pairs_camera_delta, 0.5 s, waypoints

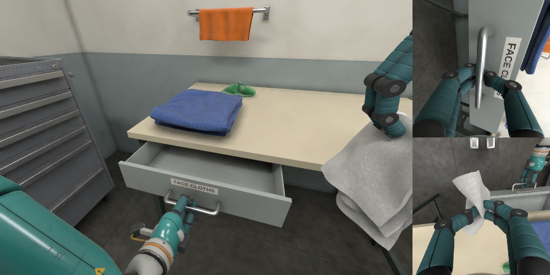R 226 -16 193, -10 83 55, -95 -24 19, 4, tips 0 -11 143, 12 10 144, -12 11 145. L -44 173 438, 27 -21 94, 7 -97 -24, 0, tips 0 2 143, 12 -1 144, -12 -1 144. Base. Head 17 32. Camera 1065, 0 -85 -52

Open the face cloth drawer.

R: position x=+0 y=+0 z=+0 rotation rx=+0.0 ry=+0.1 rz=+0.0 grip=-4 thumb thumb_x=+0 thumb_y=+23 thumb_z=-13 index index_x=+0 index_y=-16 index_z=-8 middle middle_x=+0 middle_y=-19 middle_z=-8 | L: position x=-14 y=+25 z=-37 rotation rx=-0.1 ry=-0.1 rz=+0.1 thumb thumb_x=+0 thumb_y=-22 thumb_z=-15 index index_x=+0 index_y=+17 index_z=-9 middle middle_x=+0 middle_y=+17 middle_z=-9 | base forward=+0 left=+0 turn_left=+0.0
